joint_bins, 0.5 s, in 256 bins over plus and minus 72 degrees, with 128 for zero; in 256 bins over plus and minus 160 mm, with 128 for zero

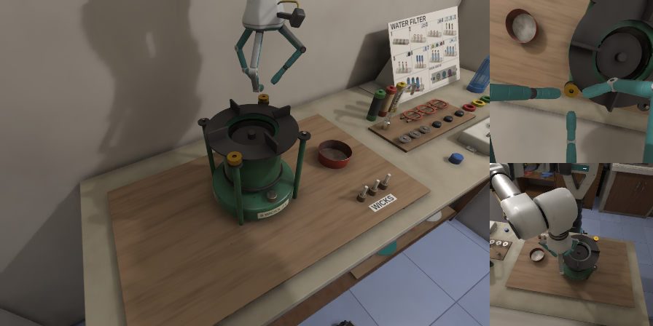R joints 112 17 -100 62 -73 94 150, 637 -14 1042, 0 0 -100, 28 96 0, 37, tips 0 -24 167, 22 12 167, -22 12 167. Torso joints 304. Camera 182 271 1322, 65 -32 -69, -48 -88 -5

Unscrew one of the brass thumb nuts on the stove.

124 129 125 131 127 122 129 51 128 128 129 129 128 129 127 128 129 128
